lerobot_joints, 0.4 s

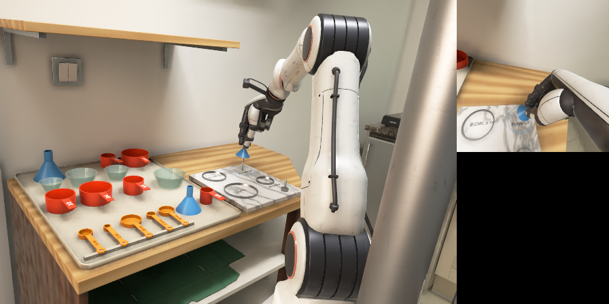R joints 49 19 88 13 43 -33, 577 -462 1006, 14 11 -98, 78 -63 4, 0, tips 21 54 177, 34 75 178, 9 74 178, -14 59 85, -31 58 77. Torso joints 430. Base. Camera -110 490 1328, 60 -75 -30, -76 -64 9
{"j1.pos": 49.2, "j2.pos": 19.5, "j3.pos": 88.0, "j4.pos": 13.3, "j5.pos": 43.1, "j6.pos": -33.3, "grip.pos": 0, "thumb_x.pos": 21.3, "thumb_y.pos": 54.4, "thumb_z.pos": 176.9, "index_x.pos": 33.8, "index_y.pos": 74.7, "index_z.pos": 178.1, "middle_x.pos": 9.1, "middle_y.pos": 73.9, "middle_z.pos": 178.1, "ring_x.pos": -13.9, "ring_y.pos": 58.6, "ring_z.pos": 85.3, "little_x.pos": -30.8, "little_y.pos": 57.5, "little_z.pos": 77.1, "t1.pos": 430.3, "forward.pos": 0.0, "left.pos": 0.0, "turn_left.pos": 0.0}

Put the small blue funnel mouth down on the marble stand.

{"j1.pos": 47.5, "j2.pos": 19.4, "j3.pos": 90.0, "j4.pos": 8.8, "j5.pos": 39.4, "j6.pos": -29.1, "grip.pos": 0, "thumb_x.pos": 21.6, "thumb_y.pos": 58.7, "thumb_z.pos": 175.6, "index_x.pos": 33.1, "index_y.pos": 72.1, "index_z.pos": 177.8, "middle_x.pos": 9.0, "middle_y.pos": 71.5, "middle_z.pos": 177.1, "ring_x.pos": -13.9, "ring_y.pos": 58.6, "ring_z.pos": 85.3, "little_x.pos": -29.9, "little_y.pos": 57.3, "little_z.pos": 76.5, "t1.pos": 430.3, "forward.pos": 0.0, "left.pos": 0.0, "turn_left.pos": 0.0}
